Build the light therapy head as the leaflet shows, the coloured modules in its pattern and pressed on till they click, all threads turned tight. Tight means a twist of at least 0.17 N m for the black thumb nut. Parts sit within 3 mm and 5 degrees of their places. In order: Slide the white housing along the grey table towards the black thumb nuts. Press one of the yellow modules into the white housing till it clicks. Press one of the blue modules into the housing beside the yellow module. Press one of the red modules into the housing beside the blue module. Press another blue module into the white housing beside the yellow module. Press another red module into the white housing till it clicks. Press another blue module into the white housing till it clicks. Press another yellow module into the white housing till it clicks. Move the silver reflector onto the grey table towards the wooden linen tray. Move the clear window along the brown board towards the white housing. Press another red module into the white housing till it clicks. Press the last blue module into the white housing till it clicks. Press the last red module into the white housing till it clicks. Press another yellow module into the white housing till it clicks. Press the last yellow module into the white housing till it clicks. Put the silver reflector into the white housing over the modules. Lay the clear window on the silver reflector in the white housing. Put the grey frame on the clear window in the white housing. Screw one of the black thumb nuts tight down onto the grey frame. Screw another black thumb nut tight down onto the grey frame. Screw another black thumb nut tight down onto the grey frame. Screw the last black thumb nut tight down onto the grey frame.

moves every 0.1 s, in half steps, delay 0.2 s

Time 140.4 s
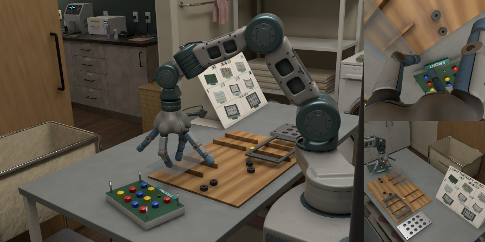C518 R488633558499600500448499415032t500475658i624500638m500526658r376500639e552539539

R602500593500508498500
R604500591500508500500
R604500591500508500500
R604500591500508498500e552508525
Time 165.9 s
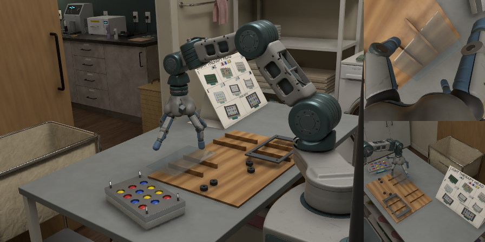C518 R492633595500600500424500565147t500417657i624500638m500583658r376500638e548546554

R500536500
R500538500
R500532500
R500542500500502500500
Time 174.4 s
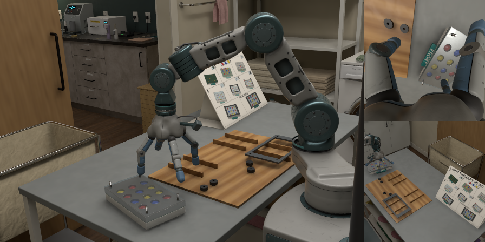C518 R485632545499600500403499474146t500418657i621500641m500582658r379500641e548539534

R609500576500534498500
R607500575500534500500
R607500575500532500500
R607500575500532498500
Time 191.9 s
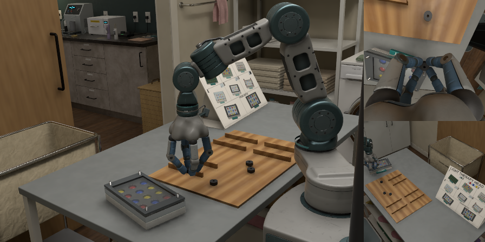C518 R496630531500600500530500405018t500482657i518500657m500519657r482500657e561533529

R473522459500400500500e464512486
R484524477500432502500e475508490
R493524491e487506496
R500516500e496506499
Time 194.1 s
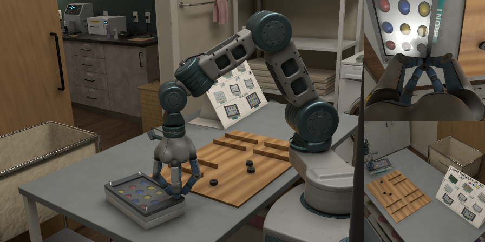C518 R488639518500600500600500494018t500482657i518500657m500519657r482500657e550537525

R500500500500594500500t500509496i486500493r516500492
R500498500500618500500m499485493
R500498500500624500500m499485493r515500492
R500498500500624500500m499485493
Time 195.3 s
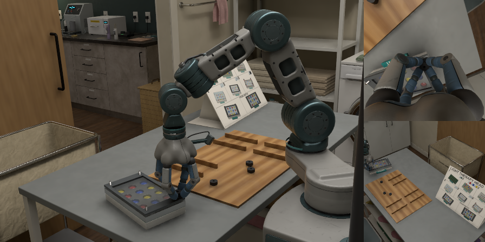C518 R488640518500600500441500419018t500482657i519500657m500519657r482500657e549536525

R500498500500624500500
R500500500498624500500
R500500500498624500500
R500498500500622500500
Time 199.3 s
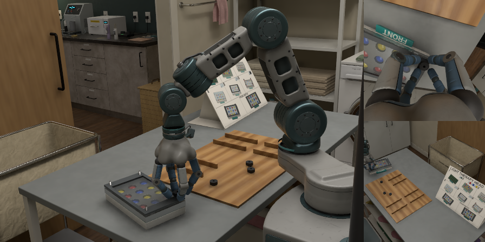C518 R488640518500600500540499408032t500475657i525500657m500525657r475500657e547535524

R500500500502384500500t500505500i496500500m500495500r505500500
R500500500502416500500
R500500500500452500500t500505500m500495500r505500500
R500500500500480500500t500505500i496500500m500495500r505500500
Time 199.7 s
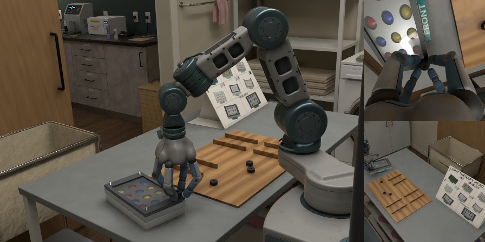C518 R488640518500600500596500473030t500476657i524500657m500524657r476500657e547535524

Rt500500499i501500500m500499500r505500500
Rt500503498i496500498m500494497r505500497
Rt500507496i490500495m500488494r510500494
Ri489500495
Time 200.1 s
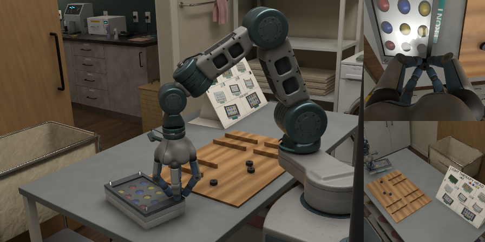C518 R488640518500600500600500494022t500480658i522500658m500521658r480500658e547535524

R500500500500526500500
R500498500500574500500
R500498500500610500500t500507497i489500495m500488494r510500495
R500500500500622500500i488500494m500487493r512500494
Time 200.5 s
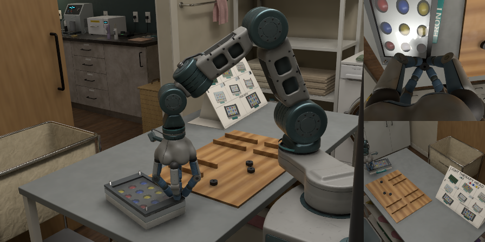C518 R488640518500600500599500488020t500481657i521500657m500520657r481500657e547535524

R500498500500624500500t500509496i486500493m500485492r514500493
R500498500500624500500m500486493
R500498500500624500500
R500498500500624500500
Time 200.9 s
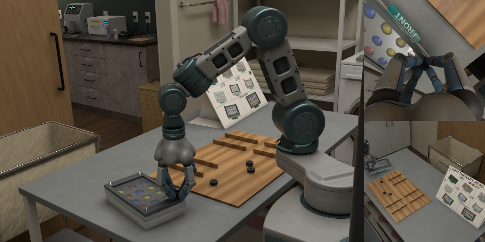C518 R488640518500600500557500418020t500481657i520500656m500519657r481500657e547534524

R500498500500622500500
R500498500500622500500
R500498500500624500500
R500498500500624500500
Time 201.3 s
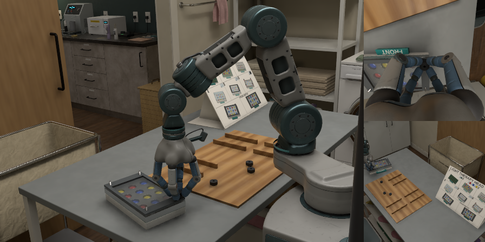C518 R488640518500600500471500404020t500481657i520500656m500519657r481500657e547533524

R500498500500622500500e502502502
R500498500500622500500
R500498500500624500500
R500500500500624500500
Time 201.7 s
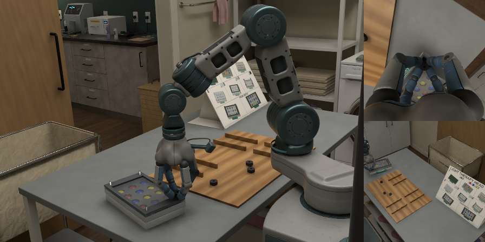C518 R488641518500600500407500463020t500481657i520500656m500519657r481500657e546533523

R500498500500624502500
R500498500500622502500
R500498500500622500500
R500498500500624500500
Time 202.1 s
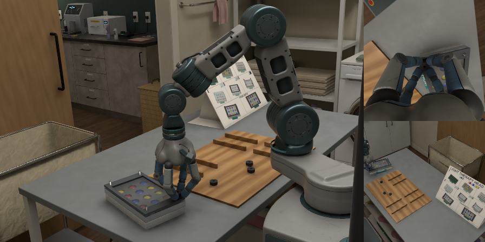C518 R488641518500600500413500550020t500481657i520500656m500519657r481500657e546533523

R500498500500624500500
R500498500500624500500
R500498500500624500500e502500500
R500498500500622500500
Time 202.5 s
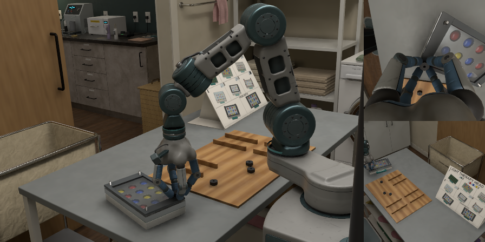C518 R488641518500600500485500599020t500481657i520500656m500519657r481500657e546532522

R500498500500622502500
R500500500500624500500
R500498500500604500500t500504498i493500497m500493497r507500497
R500498500500568500500t500499500i501500500m500499500r501500500
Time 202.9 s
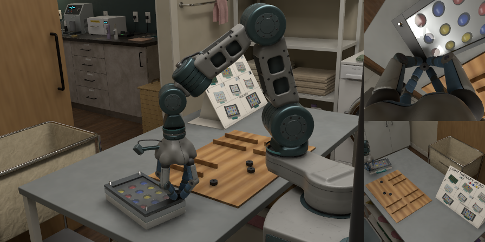C518 R488641518500600500567500574020t500481657i520500656m500519657r481500657e546532522

R500498500502508500500t500498500i502500500m500502500r498500500
R500498500502438500500t500497500i503500500m500503500r497500500
R500498500500392500500
R500500500500378500500t500498500i501500500m500503500r497500500
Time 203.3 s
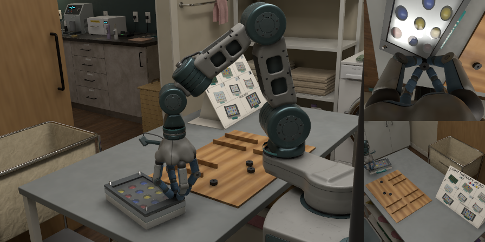C518 R488640518500600500594500535023t500479657i522500657m500521658r480500657e546531521

R500500502500376500500t500498500i501500500r497500500
R500500500500376500500i501500501m500502500
R500500500500376500500t500498501i502500501r498500500
R500500500500376500500m500501500
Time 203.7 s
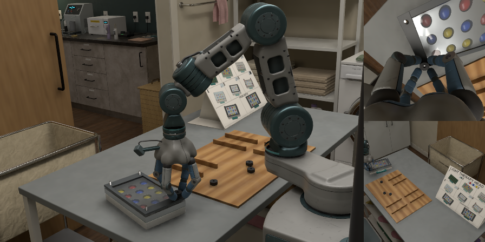C518 R488640518500600500538500593029t500476657i524500657m500524657r477500657e546532522

R500500500500378500500
R500500500500378500500
R500500500500378500500
R500500500500376500500
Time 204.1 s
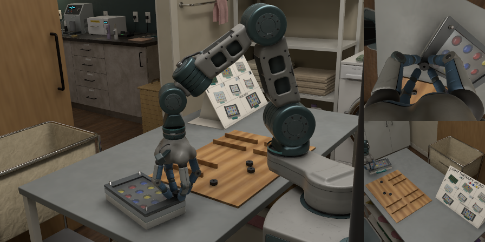C518 R488640518500600500451500587032t500474658i525500657m500525657r475500657e546532522

R500500500500376500500
R502500500500378500500
R502500500502378500500
R500500500502376500500
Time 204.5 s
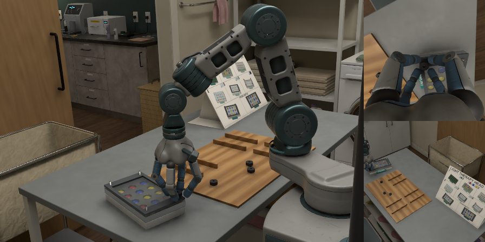C518 R488640518500600500401500516032t500474658i525500657m500525657r475500657e546533523

R498500500500376500500
R500500500500378500500e503508507
R500500500500378500500
R502498500500378500500
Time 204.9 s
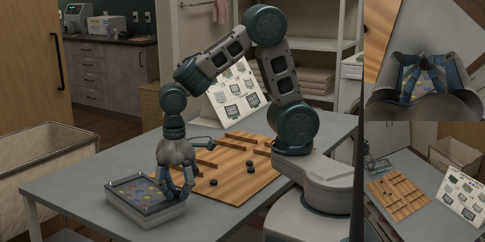C518 R488640518500600500426500433032t500474658i525500657m500525657r475500657e546533523

R498498500500376500500
R500500500500376500500
R502500500500378500500
R500500500500378502500
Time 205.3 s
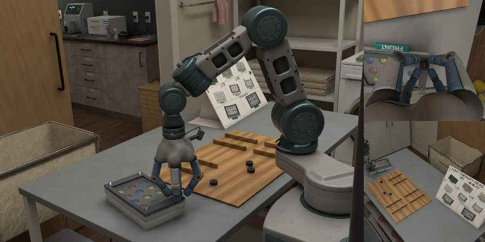C518 R488640518500600500507500400032t500474658i525500657m500525657r475500657e547534524

R500500500500376502500
R500500500500376500500
R500500500502398500500t500506500i495500500m500495500r504500500
R500502500500434500500
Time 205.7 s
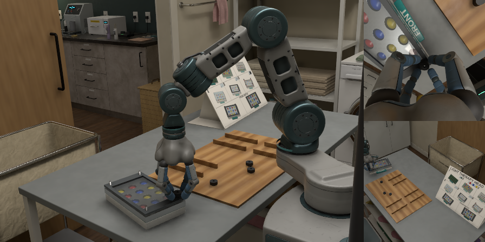C518 R488640518500600499582500443032t500474658i525500657m500525657r475500657e547534524

R500500500500466500500t500506500i495500500m500495500r504500500
R500500500t500506500i495500500m500495500r504500500
Rt500501499i495500500m500495500r504500500
Ri499500500m500500499r504500500
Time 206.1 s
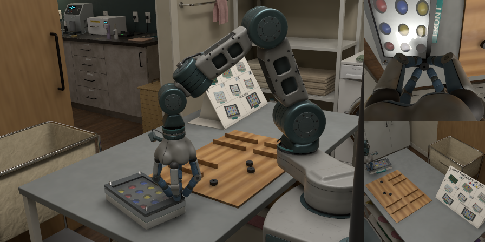C518 R488640518500600500600500493022t500480658i521500658m500521658r478500657e547534524

Rt500505498i496500498m500496498r502500499
R500500500500508500500t500509497i490500495m500491495r507500496
R500500500500550500500t500510497i487500494m500487495r510500495
R502500500500594500500t500509496r510500495
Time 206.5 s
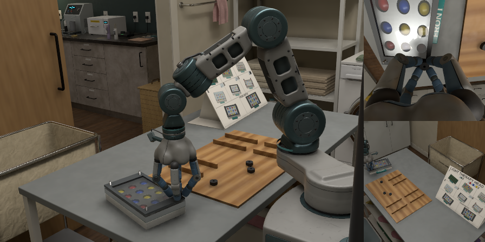C518 R488640518500600500600500493020t500481658i520500658m500520658r480500658e547534524

R502500500500618500500t500509496i488500494m500487494r510500495
R500500498500624500500t500510495i486500493m500486493r512500494
R500500498500624500500t500511494i485500492m500485492r513500493
R500500498500622500500t500512494i484500492m500484492r514500493e502504502
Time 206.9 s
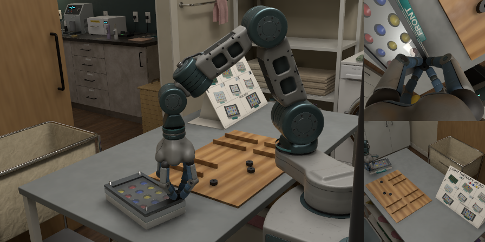C518 R488641518500600500574500433018t500482658i518500658m500519658r481500657e547534524

R500500500500622500500
R500500500500624500500
R500500500500624500500
R500500500500624500500
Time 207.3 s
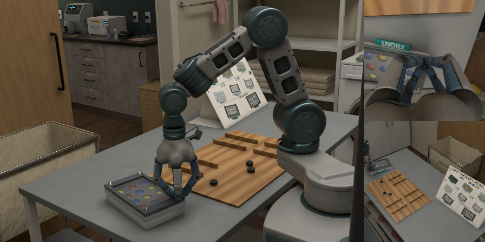C518 R488641518500600500494500400018t500482658i518500657m500519657r481500657e547534524

R500500500500624500500
R498500500500622500500
R498500500500622500500
R500500500500624500500
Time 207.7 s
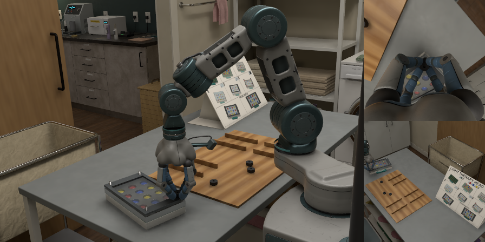C518 R488641518500600500418500443018t500482658i518500657m500519657r481500657e547533524

R500500500500624500500
R500500500500624500500
R500500500500622502500
R500500500500622502500
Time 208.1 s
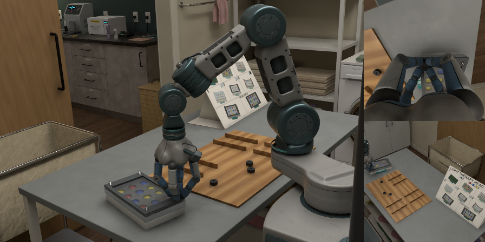C518 R488641518500600500404500529018t500482658i518500657m500519657r481500657e546533523

R500500502500624500500
R500500502500624500500e500502502
R500500500500624500500
R500500500500622500500
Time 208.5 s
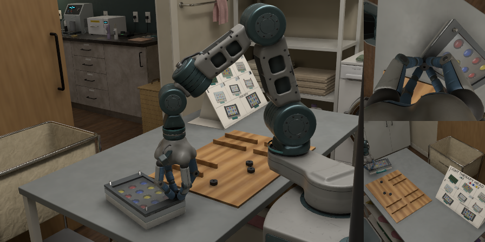C518 R488641518500600500463500593018t500482658i518500657m500519657r481500657e546532522

R500500500500622500500
R502500500500624500500
R502500500500624502500
R502500500500618500500t500508496i488500494m500488494r510500495
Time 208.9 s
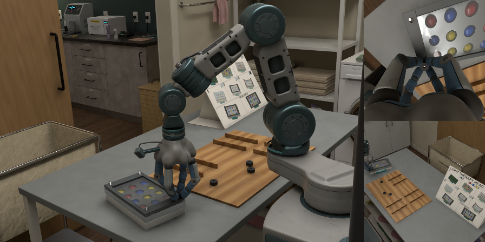C518 R488641518500600500549500587018t500482658i518500657m500519658r481500657e545532522

R502500500500586500500t500503499i496500498m500496498r504500498
R500500500500542500500t500499500i501500500m500501500r499500500
R500498500500472500500t500497500i503500500m500503500r497500500
R500496500500412500500t500495500i505500500m500505500r495500500
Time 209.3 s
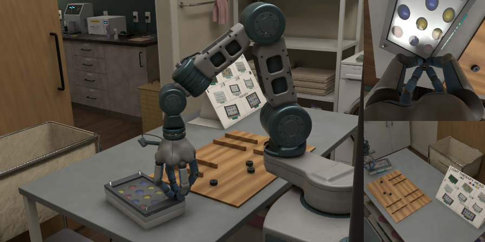C518 R488641518500600500594500533019t500481658i519500658m500519658r481500657e545531521

R500498500500382500500t500493499i506500499m500506499r493500500
R500498500500376500500t500495500i504500500m500504500
R500500500500376500500t500498500i502500500r499500500
R500500500500376500500
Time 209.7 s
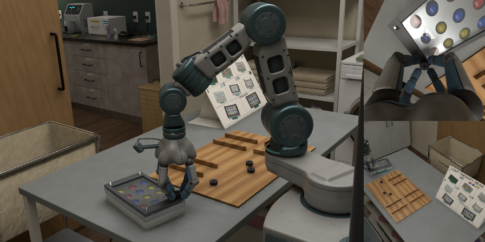C518 R488640518500600500558500582031t500475657i525500657m500525657r475500657e546532522

R500500500500376500500t500501500
R500500500500378500500
R500500500500378500500
R500500500500376500500
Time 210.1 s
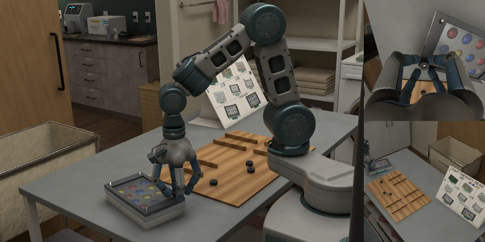C518 R488640518500600500472500596033t500474658i525500657m500526658r475500657e546532522

R500500500500376500500e505508507
R500500500500378500500
R502500500500378500500
R498498500500376500500
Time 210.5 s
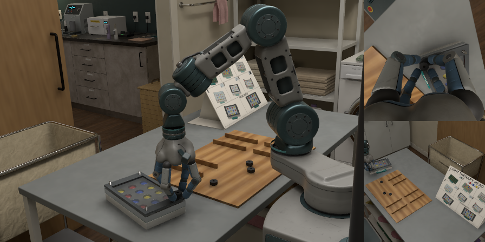C518 R488640518500600500407500538032t500475658i525500657m500526658r475500657e546533523

R498500500500376500500
R500500500500378500500
R500500500500378500500
R500500500500378500500
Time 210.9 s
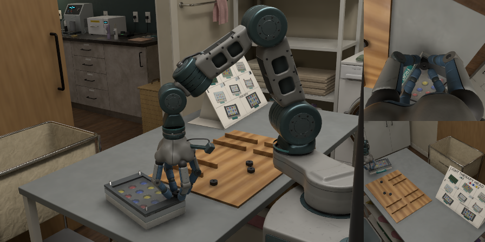C518 R488640518500600500413500451032t500475658i525500657m500526658r475500657e547533524

R500500500500378500500
R502500500500376500500
R500500500500376500500
R500500500500378502500
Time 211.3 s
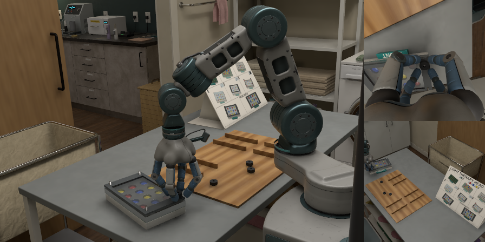C518 R488640518500600500484500401032t500475658i525500657m500526658r475500657e547534524

R500500500500378502500
R502500500502376500500
R500500500502376500500
R500500500500384500500t500505500i495500500m500495500r504500501
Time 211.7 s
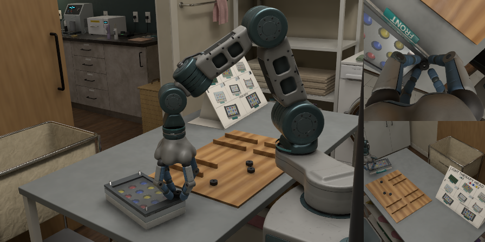C518 R488640518500600500567500426032t500475658i525500657m500526658r475500657e547534524

R500502500500414500500
R500502500500450500500t500505500i495500500m500494500r504500500
R500502500500478500500t500505500i495500500m500494500r506500500
Rt500501500i499500500m500499500r506500500
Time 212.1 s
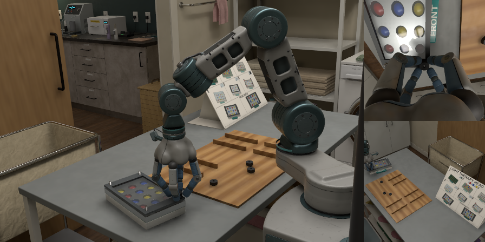C518 R488641518500600500599500489024t500479658i522500658m500522658r478500658e547534524

Rt500503499i497500499m500496499r503500499
Rt500506496i491500495m500490495r508500495
Rt500510495i485500493m500485493r513500493
R500500500500528500500t500508496i488500494m500488494r511500494
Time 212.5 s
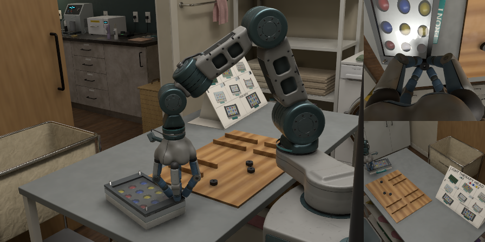C518 R488641518500600500600500495022t500480658i521500658m500521658r480500658e547534524

R500500500500574500500i489500495r510500495
R500500500500610500500m500488494r511500495
R500500500500622500500t500509496i487500494m500486493r512500494e504504503
R500500500500624500500t500510496i486500493m500485493r514500493
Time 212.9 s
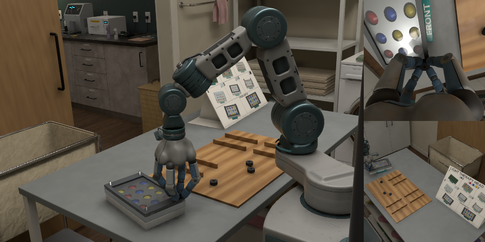C518 R488641518500600500592500461020t500481657i520500657m500520658r480500657e547534524

R500500500500624500500t500510495i485500492m500484492
R500500500500624500500r515500492
R500500500500622500500i485500493
R500500500500622500500
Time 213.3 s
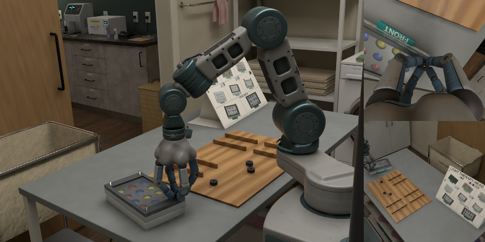C518 R488641518500600500526500404020t500481657i519500657m500520658r481500657e547534524

R500500500500624500500
R500498500500624500500
R500498500500622500500
R500500500500622500500
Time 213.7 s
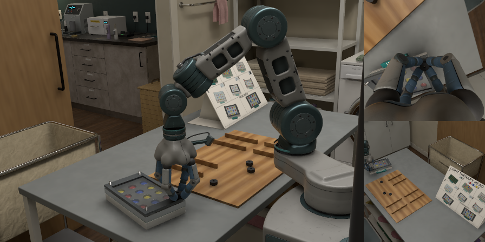C518 R488641518500600500441500419020t500481657i519500657m500520658r481500657e547534524

R500500500500624500500
R500500500498624500500
R500500500498624500500
R500500500500622500500e500502502
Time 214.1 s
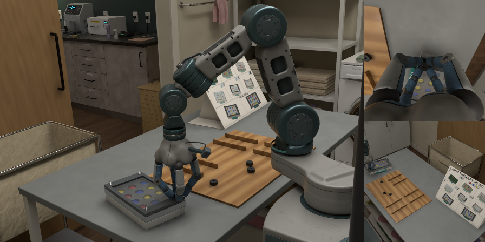C518 R488641518500600500400500496020t500481657i519500657m500519658r481500657e546533523

R500500500500622500500
R500498500500624500500
R500500500500624500500
R500500500500624500500
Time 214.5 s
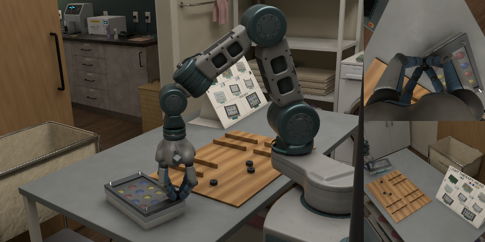C518 R488641518500600500434500575020t500481657i519500657m500520658r481500657e546533523

R502500500500624500500
R500500500500622500500
R500500500500622500500
R500500500498624500500
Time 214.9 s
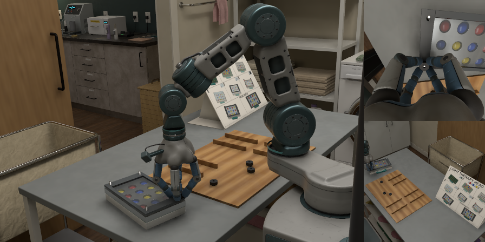C518 R488641518500600500518500598020t500481657i519500657m500519657r481500657e546532522

R500500500500624500500
R500498500500604500500t500505498i492500497m500492496r507500497e502500500
R500498500500568500500t500499500i501500500m500499500r501500500
R502498500500508500500t500498500i502500500m500502500r498500500
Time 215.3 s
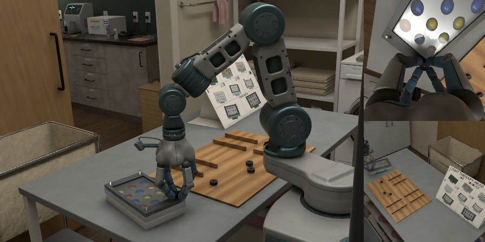C518 R488641518500600500588500548020t500481657i519500657m500520658r481500657e545532521

R500496500500440500500t500496500i504500500m500504500r496500500
R500496500500394500500i504500499
R500496502500378500500i503500500m500504500
R500498500500376500500t500498500r498500500
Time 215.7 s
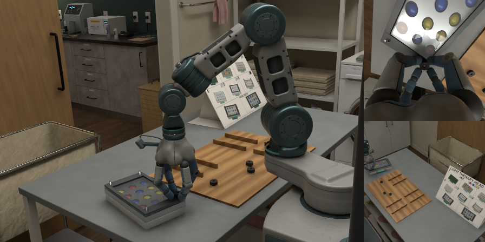C518 R488640518500600500582500557026t500477657i523500658m500523658r478500657e545532522

R500500500500376500500
R502500500500376500500i501500500
R500500500500378500500
R500500500500378500500
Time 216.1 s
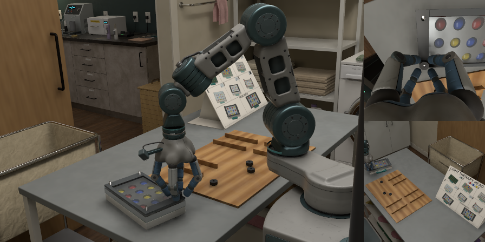C518 R488640518500600500506500600032t500475657i525500657m500526658r475500657e546532522

R500500500500376500500
R500500500500376500500
R500500500500378500500
R500500500500378500500
